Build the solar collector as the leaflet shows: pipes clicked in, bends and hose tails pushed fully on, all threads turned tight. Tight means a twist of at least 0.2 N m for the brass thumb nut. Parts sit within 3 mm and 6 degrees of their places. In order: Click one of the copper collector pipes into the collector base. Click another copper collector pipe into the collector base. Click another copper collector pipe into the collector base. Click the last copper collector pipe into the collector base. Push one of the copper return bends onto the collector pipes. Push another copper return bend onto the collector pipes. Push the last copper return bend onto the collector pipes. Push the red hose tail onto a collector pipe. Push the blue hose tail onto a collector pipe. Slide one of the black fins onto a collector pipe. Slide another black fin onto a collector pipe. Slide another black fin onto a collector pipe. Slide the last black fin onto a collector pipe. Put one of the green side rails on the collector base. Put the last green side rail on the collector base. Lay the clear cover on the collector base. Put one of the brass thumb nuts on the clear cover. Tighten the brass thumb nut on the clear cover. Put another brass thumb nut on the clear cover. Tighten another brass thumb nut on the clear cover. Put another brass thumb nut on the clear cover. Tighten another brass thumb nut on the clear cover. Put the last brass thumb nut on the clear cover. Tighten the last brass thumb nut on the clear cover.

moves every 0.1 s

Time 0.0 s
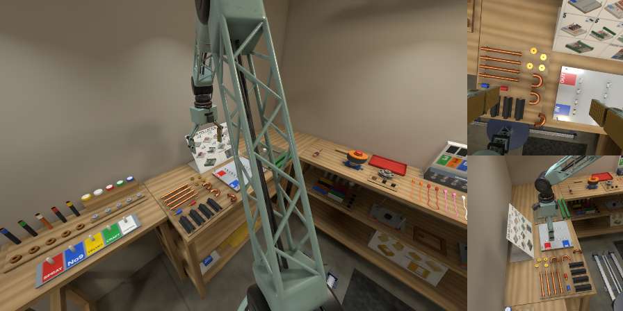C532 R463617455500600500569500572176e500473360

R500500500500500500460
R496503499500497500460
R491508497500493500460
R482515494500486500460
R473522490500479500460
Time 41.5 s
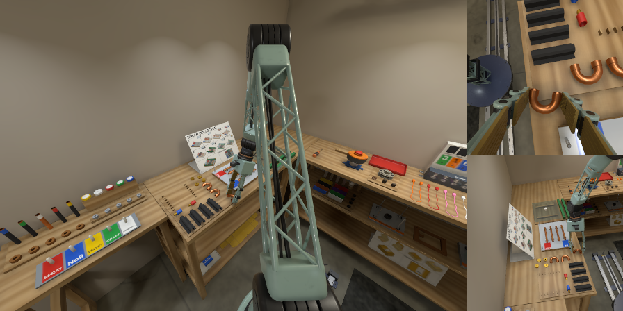C532 R501681422471591471452513587068e527498394

R500482500
R501467502501498499500
R503458509502497498500
R507460525503496496500
R511470543504495495500
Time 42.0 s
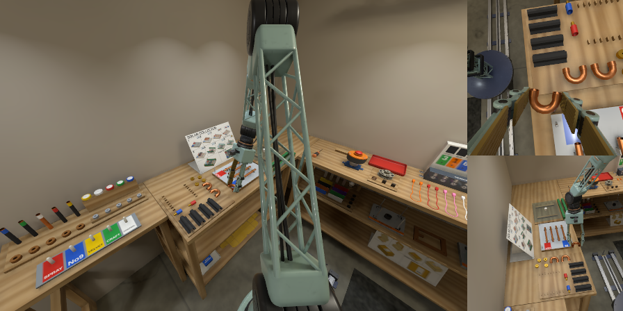C532 R502663430476594474449510585068e527487384

R514485555504494495500
R516495559505495495500
R517501561506495495500
R517501560507495495500
R516501561508495495500
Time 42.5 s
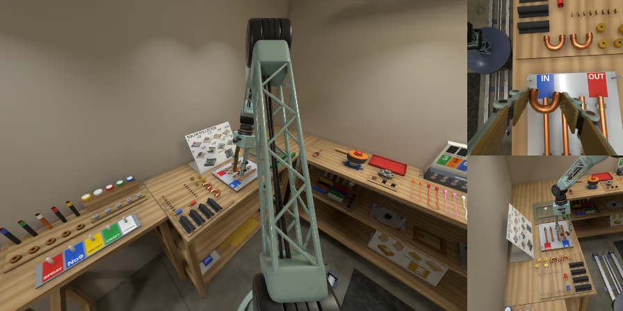C532 R510659460486597479441509580068e527495391

R516502561509495495500
R516502561509495495500
R516502560509495495500
R516502561509495496500
R516502560509495496500
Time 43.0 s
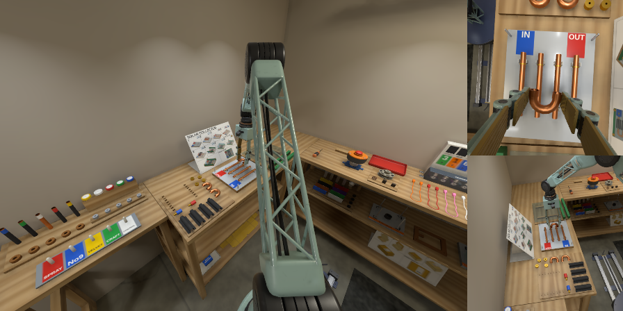C532 R518660492494599489434504575068e527508402

R516504558509495496500
R514507552508496496500
R511512541507497497500
R508517530506497498500
R504517515505498498500
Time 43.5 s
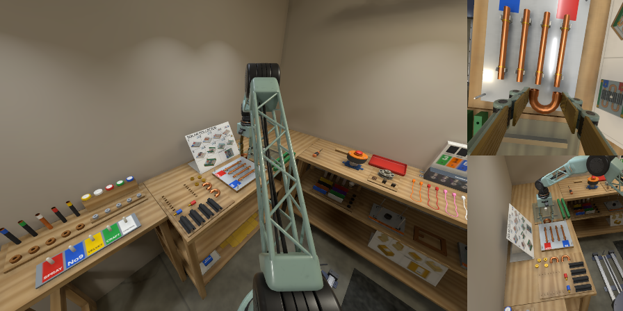C532 R523665514499600497429501570068e528522412

R502514505
R500508500
hold
R500501500
hold
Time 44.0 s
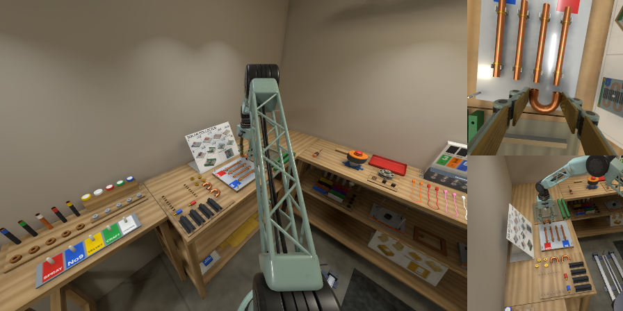C532 R523667514500600500429500570068e527523413

hold
hold
R500503499
R500507499501500501500
R499512499
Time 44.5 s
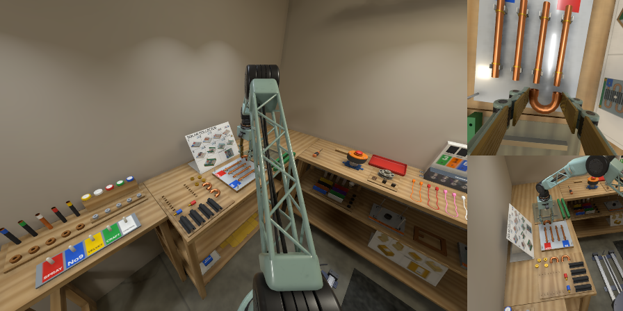C532 R523670514500600500429499570068e528524413

R499514499
R499514500
R499513499
R499511498
R498509498
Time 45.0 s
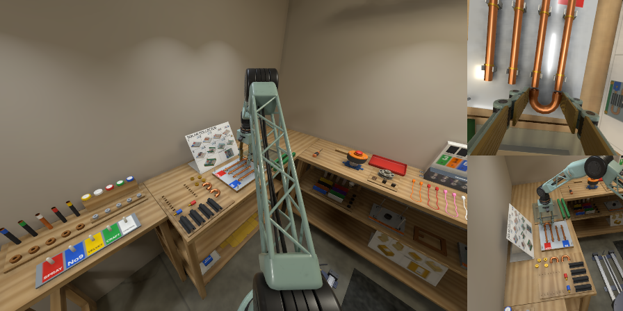C532 R523677514499600500429499570068e528527415

R497505497
R496502496
R495502494
R494502494
R494502494
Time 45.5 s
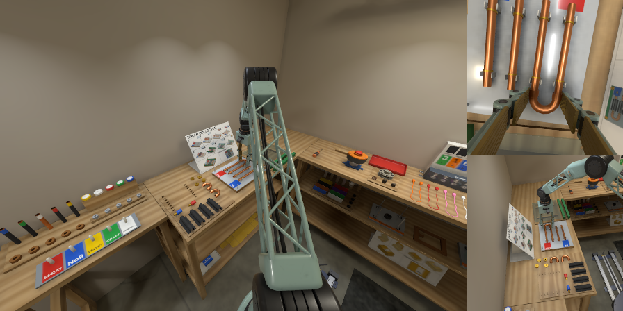C532 R521677511500600500429499570068e526526414

R495502495
R496502497
R498502498500500500512
hold
hold
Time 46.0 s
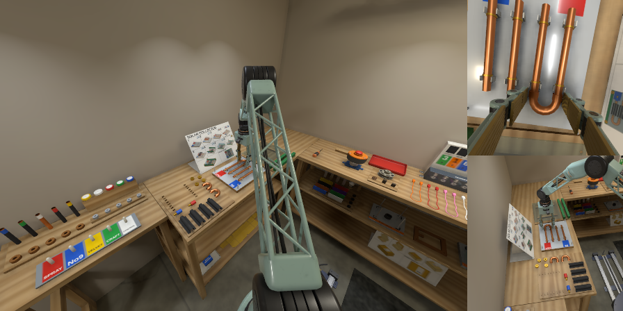C532 R519678510500600500429500570080e525525413

hold
hold
R500499501
hold
hold
hold
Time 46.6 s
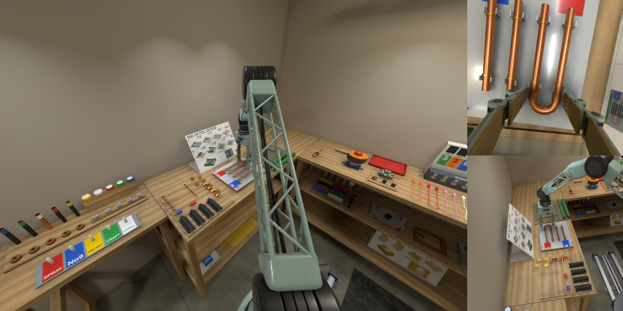C532 R519677510500600500429499570080e525525413

R500491500
R499481499500500500495
R492470491
R482468482
R470475470
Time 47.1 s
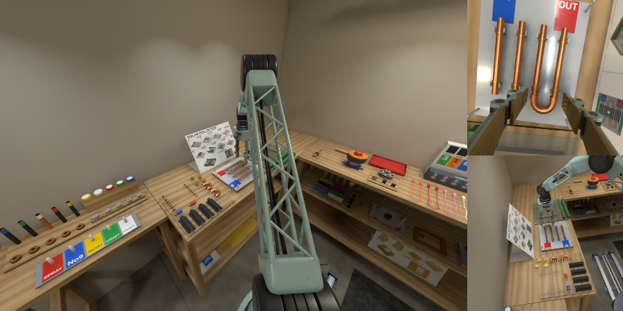C532 R514665505499600501429499570075e523516408

R462486461
R456496456
R456498455
R456500456
R456501456
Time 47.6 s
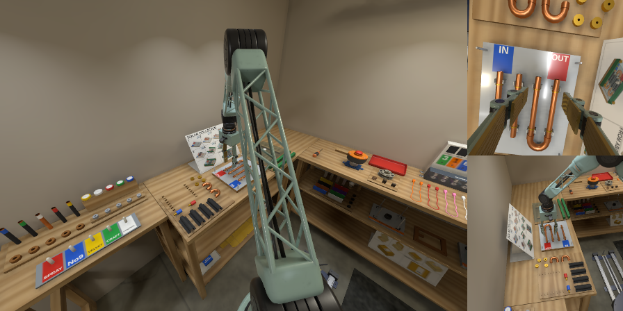C532 R492663481500600502429499570075e511501394

R455501455
R456500455
R456500455
R457500456
R458502458
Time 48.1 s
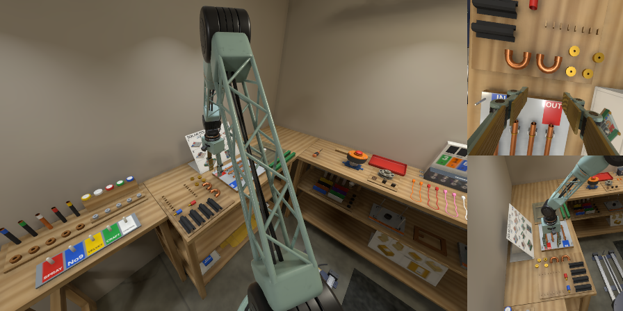C532 R469663457500600502429499570075e497491382

R461505461
R470511469
R479515478
R489515490
R496514497
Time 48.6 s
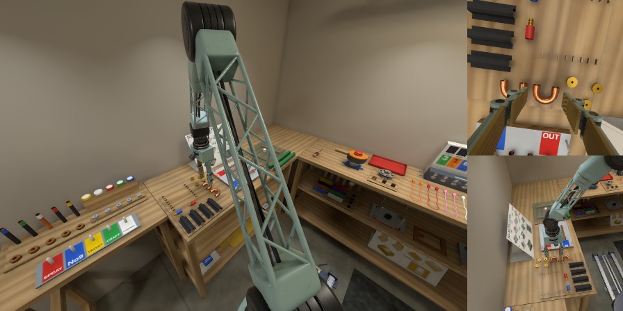C532 R457669445501600501429499570075e487491377

hold
R500503500
hold
hold
R500508501499499500500
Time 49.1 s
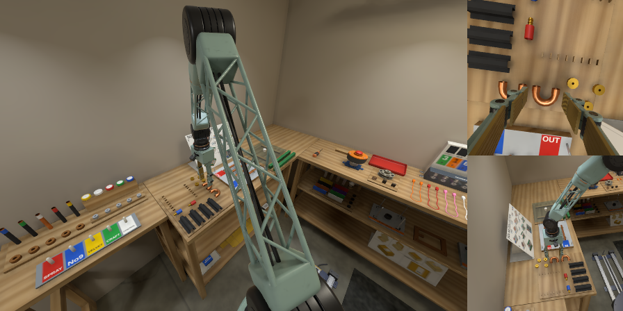C532 R457671445500600500429500570075e487492379

R500515502
R500522502
R500521500
R500516500
R500511500
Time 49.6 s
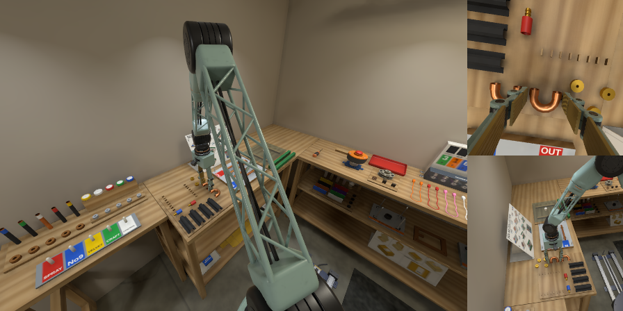C532 R457680445500600499428501570075e485498384

R500506500
hold
hold
hold
R500500500500500500460
R500500499500500500460
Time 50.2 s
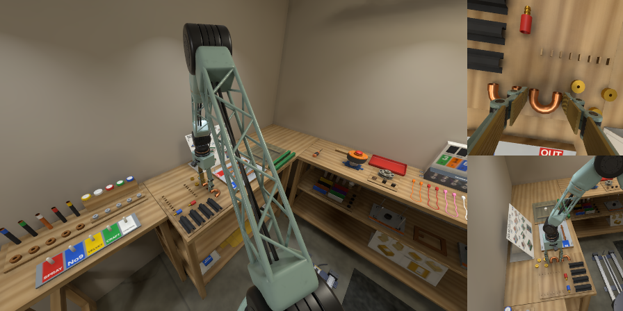C532 R457681445500600499428500570075e484499385

R500500500500500500460
R500500500500500500460
R500500500500500500490
R500500500500500500490
R500500500500500500490
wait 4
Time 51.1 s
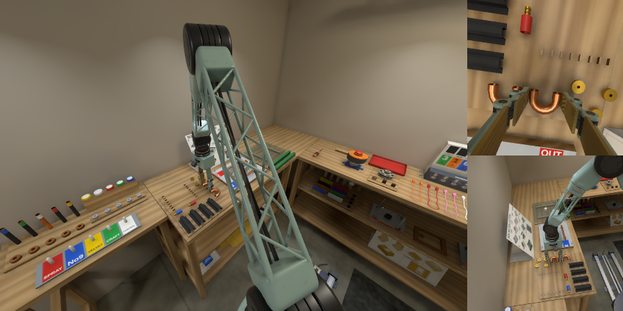C532 R457681445500600499428500570068e484499385

R500492500
R501481501
R504467502
R511460506
R527463515
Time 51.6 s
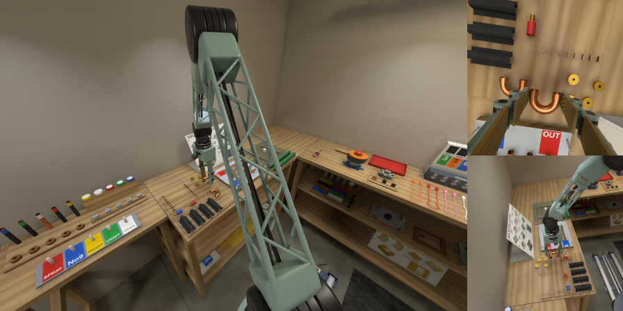C532 R461667447500600500428500570068e488492379

R541475525
R550489531
R553496532
R554500532
R554501531
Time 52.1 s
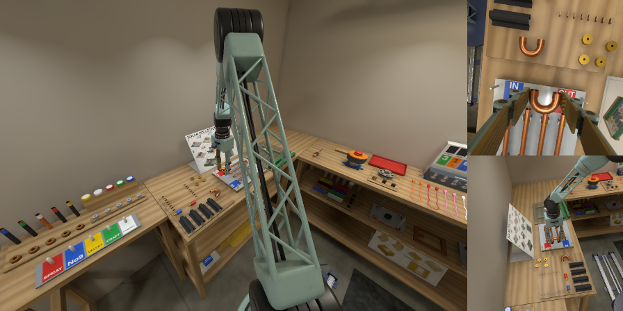C532 R487662464499600498428500570068e505492385

R554501532
R553500532
R553501532
R554501531501501498500
R554500532
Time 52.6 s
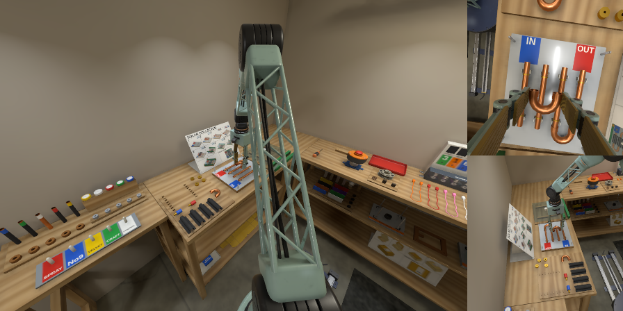C532 R515662481499600498429501570068e522498394

R553501531
R550502530502500499500
R546504528
R539507523
R529510517
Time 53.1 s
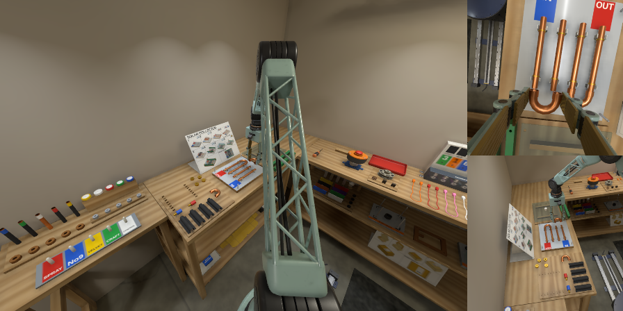C532 R539664495498600498429500570068e536507402

R515512509
R505512504
hold
R499503500
hold
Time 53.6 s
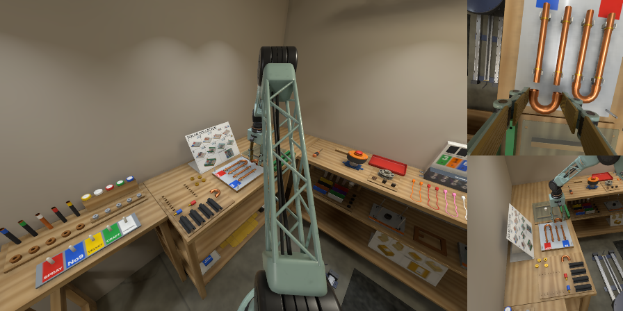C532 R541668497500600500429500570068e538510404

hold
R499504499500501500500
R499507498
R499511498
R499513499
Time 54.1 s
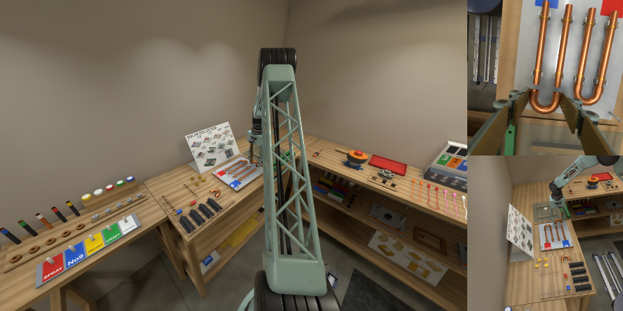C532 R541671496500600500429500571068e538511405

R499514499
R498514499
R498511498
R498509498
R497505497
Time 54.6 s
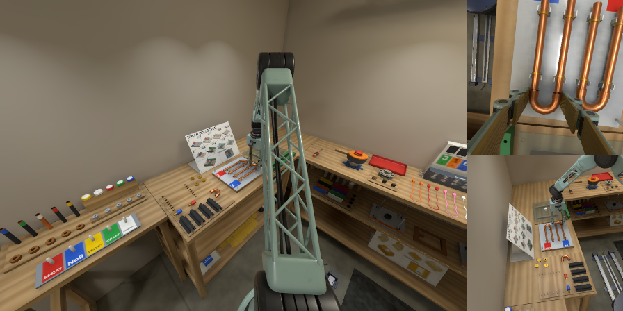C532 R540677496500600500429500571068e537515407

R496502496
R495501495
R494501494
R494501495
R495501495
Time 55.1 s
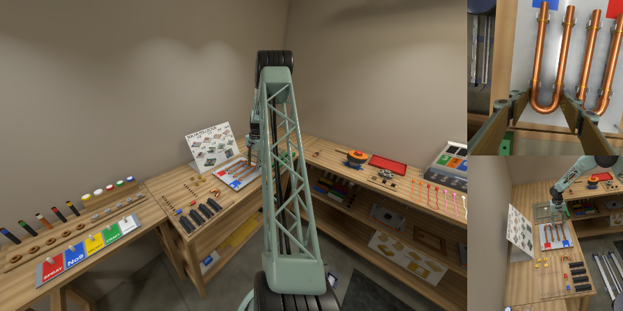C532 R537677493500600500429500571068e536513406

R497501497
R498501498500500500510
R499501499500500500506
hold
R500499500
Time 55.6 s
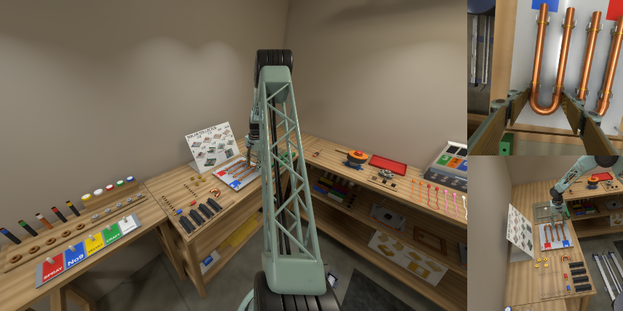C532 R537678492500600500429500571074e535512406

hold
hold
hold
R500491500
R499481499500500500506
R492470493
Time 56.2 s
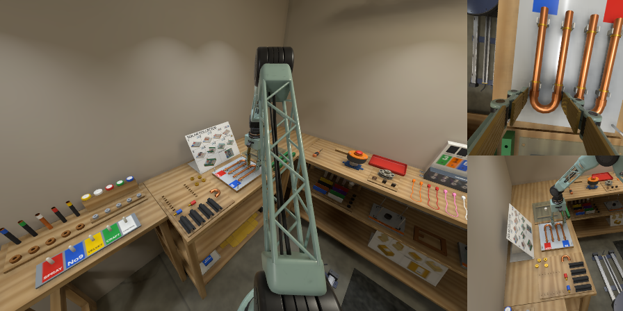C532 R537674492500600500429500571074e535510404

R482468484
R469475471
R460486463
R455496459
R455498457
